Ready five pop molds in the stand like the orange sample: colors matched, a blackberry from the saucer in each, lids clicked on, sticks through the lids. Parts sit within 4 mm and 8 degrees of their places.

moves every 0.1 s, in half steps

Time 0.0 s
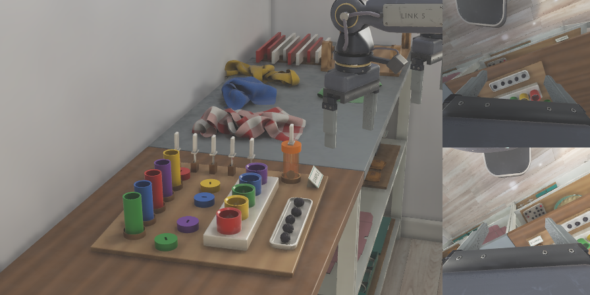C521 R609622627500600500430500428110e687557637 L556622569500600500430500428110e622556527

R503498501 L503498501
R503494501 L503492501
R503480501e500482500 L503478501e500482500
R503462498e500464500 L504462500e500464500
R503448498e500452500 L504450500e500452500
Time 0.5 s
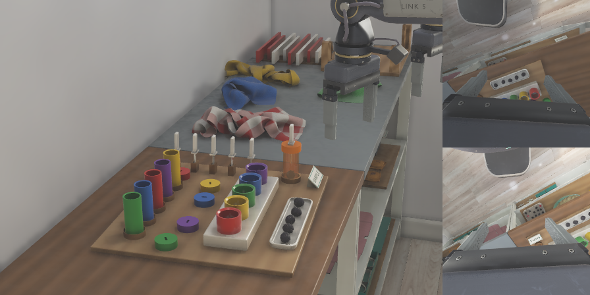C521 R609617627500600500430500428110e687553637 L556617569500600500430500428110e622553527

R504448500e500454500 L504448500e500454500
R503452501e500456500 L503450501e500456500
R503462501e500456500 L503462501e498456501
Re498470501 L503480501e498470501
hold
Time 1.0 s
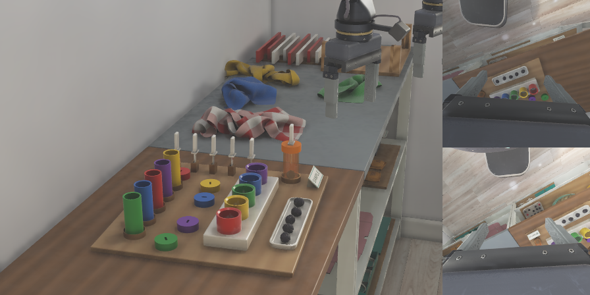C521 R609608627500600500430500428110e687542637 L556608569500600500430500428110e622542527

hold
hold
L503496498
hold
B503502506
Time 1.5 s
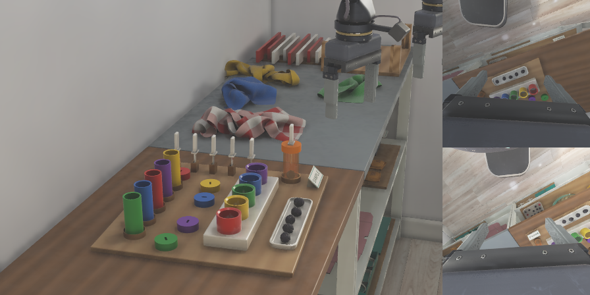C521 R609608627500600500430500428110e687543637 L556608569500600500430500428110e622542527

B508507516
B515512529
B521518542
B526523553
B531528564
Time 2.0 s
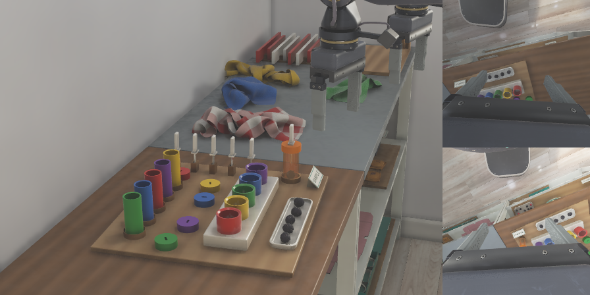C521 R590608617500600500441500420110e669543637 L546608552500600500441500420110e617542521

R501498497 B534531572
B536533576
B537535579
B539536582
B538536581
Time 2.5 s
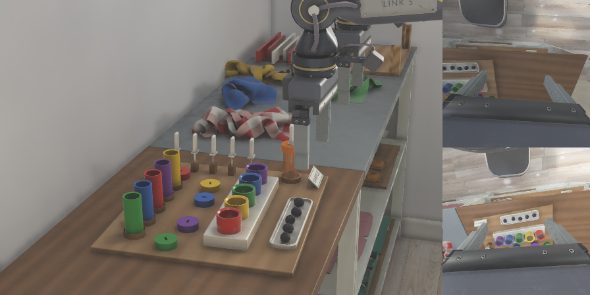C521 R557608587500600500465500406110e628543629 L532608513500600500465500406110e609542503

B538535579
B534532572
B531528564
B526523555
B522518545
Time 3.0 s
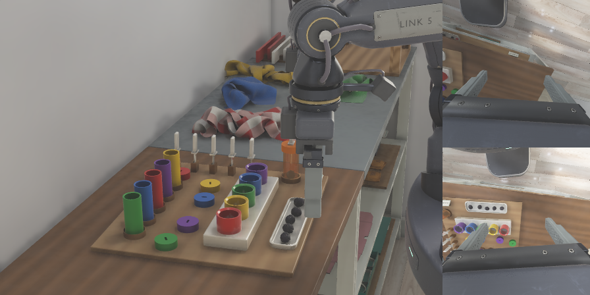C521 R535608556500600500488500401110e594542612 L528608477500600500488500401110e607542485

B515513532
B509508518
hold
hold
hold
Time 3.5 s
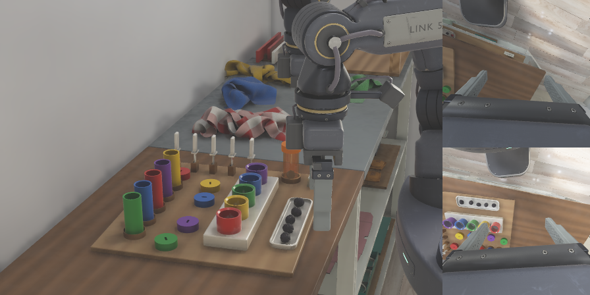C521 R533608550500600500492500400110e586542607 L529608471500600500492500400110e607542481

hold
hold
hold
hold
R493504516500498500460
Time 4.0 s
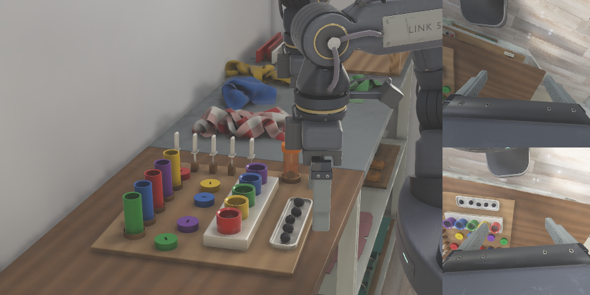C521 R532608549500600500492500400110e586543606 L529608470500600500492500400110e606542481

R481512531500496500460
R462524554498492501460
R448532571499490503460
R441536582499488503469
R438538586501486502500
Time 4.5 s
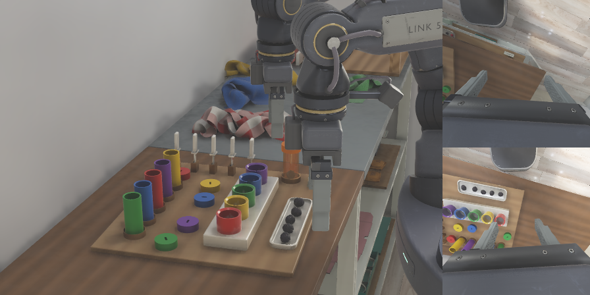C521 R521615563499600500499500400070e582544611 L529608471500600500492500400110e606542481

R440538585501486502500
R439538583499488503500
R438538586499488503500
R437540584501488502500
R439540583501488502500
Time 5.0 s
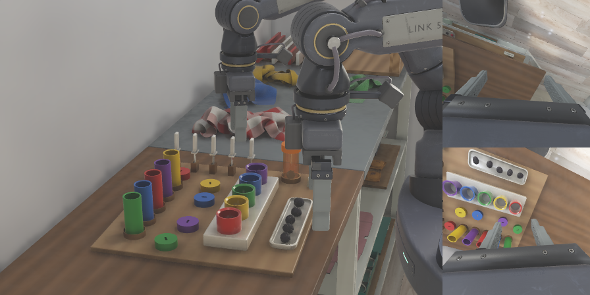C521 R505625583498600500511500401057e575548617 L529608471500600500492500400110e606542481

R437540584499488503500
R441538582499488503500
R440540580499488503500
R441540582501486502500
R440540580501486502500
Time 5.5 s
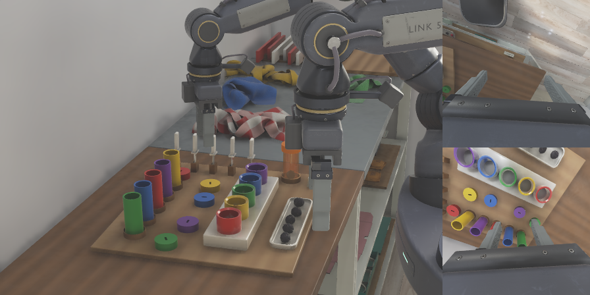C521 R487637606497600499524500403057e564556623 L529608471500600500492500400110e606542481

R440540580499488503500
R440542580499488503500
R441542582499488503500
R441544579501488502500
R442546576501488502500
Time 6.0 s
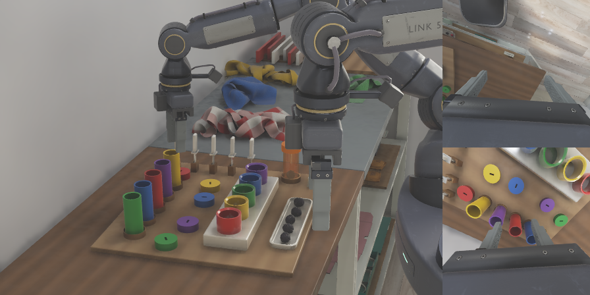C521 R470648627497600498534499406057e550571629 L529608471500600500492500400110e606542481

R446546572500488504500
R460538555500492504500
R477528536501494502500
R490516515
hold
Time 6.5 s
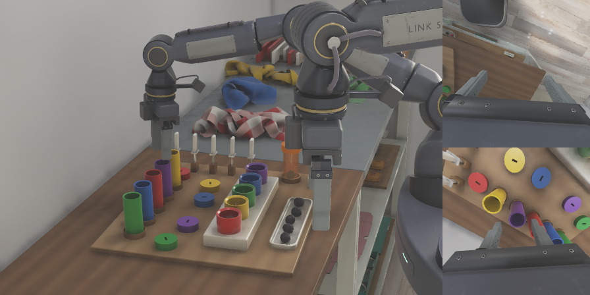C521 R462656637496600498540500408057e542585632 L529608471500600500492500400110e607542481

R500498500
hold
hold
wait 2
R504496500
hold
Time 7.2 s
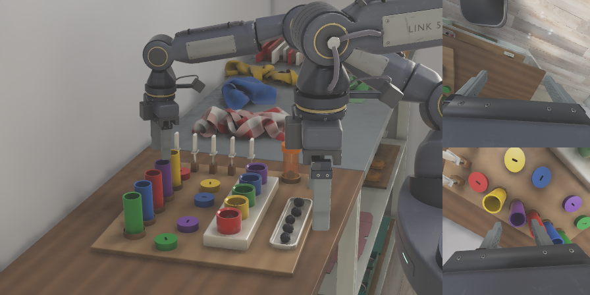C521 R462656637495600498540500408057e542585632 L529608471500600500492500400110e607542481

hold
hold
R503514498
R504532495498500501500
R505548497
R503548498500500500476
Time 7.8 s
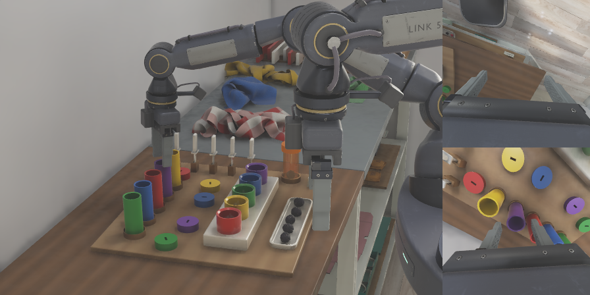C521 R463661636495600497540500408057e542586633 L529608471500600500492500400110e607542481

R503538501
R503522501
hold
hold
hold
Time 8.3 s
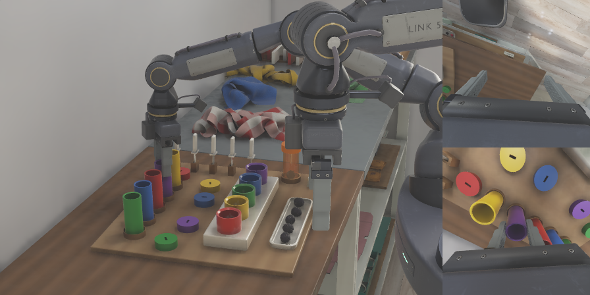C521 R463667636495600498540500408037e541588633 L529608471500600500492500400110e607542481

hold
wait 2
R502480499
R504460500
R522440502
R546434504
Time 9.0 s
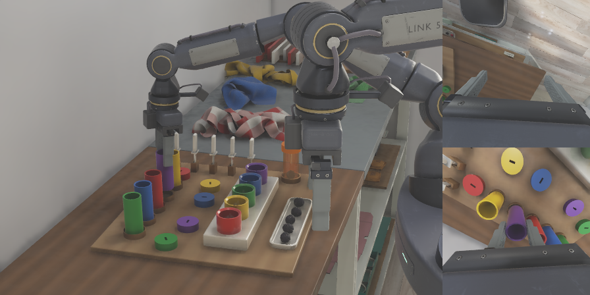C521 R464661636495600498540500408037e543584633 L529608471500600500492500400110e607542481

R576434508
R596442508
R607454511
R609462510
R614468511
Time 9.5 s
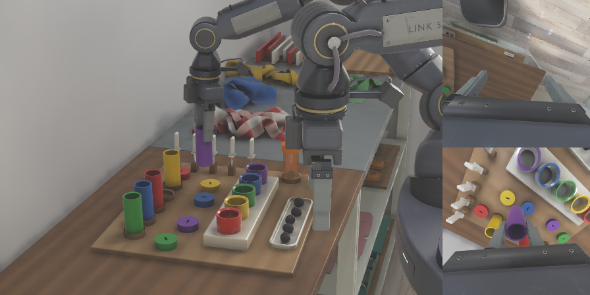C521 R489646639495600498540500408037e563561638 L529608471500600500492500400110e606542481

R616472510
R613480509
R608488508
R583500508
R559508506
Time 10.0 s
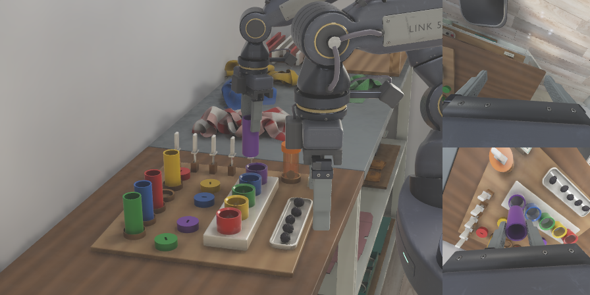C521 R514644641495600498540500408037e586549641 L529608471500600500492500400110e606542481

R527510503
hold
R502500499
hold
hold
R503508501
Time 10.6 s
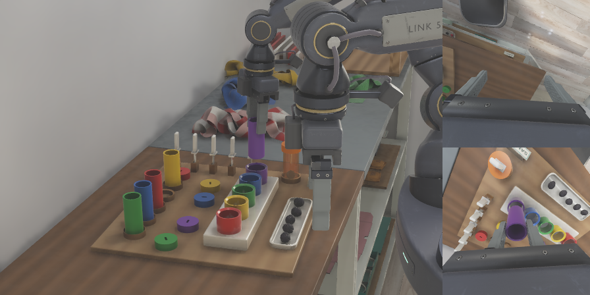C521 R516645642495600498540500408037e588548641 L529608471500600500492500400110e606542481

R503522501
R503536501
R502542499
R503548501
R503550501
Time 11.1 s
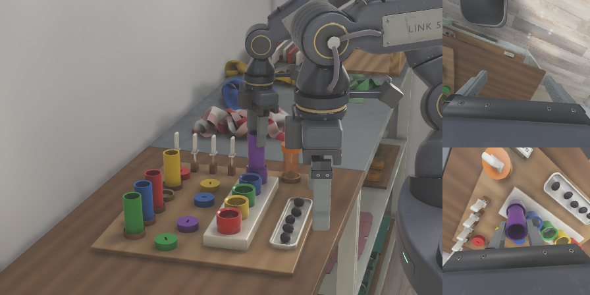C521 R516652641495600498540500408037e584550642 L529608471500600500492500400110e606542481

R503540501
R502528499500500500519
R502512499
hold
hold
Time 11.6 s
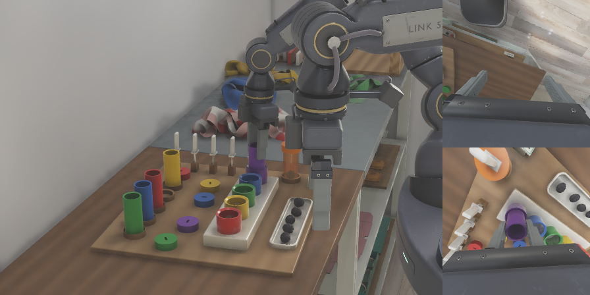C521 R516660642495600498540500408037e580552642 L529608471500600500492500400110e606542481

hold
hold
hold
hold
hold
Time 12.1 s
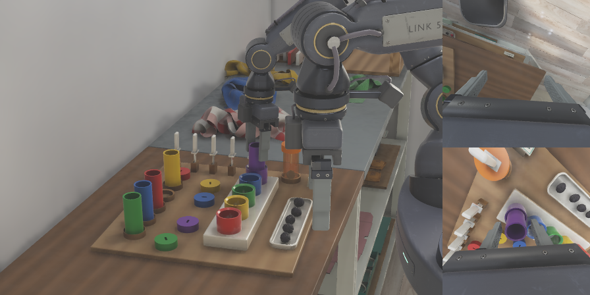C521 R517660641496600498540500408056e580552642 L529608471500600500492500400110e606542481

hold
hold
hold
R501480502
R497460499
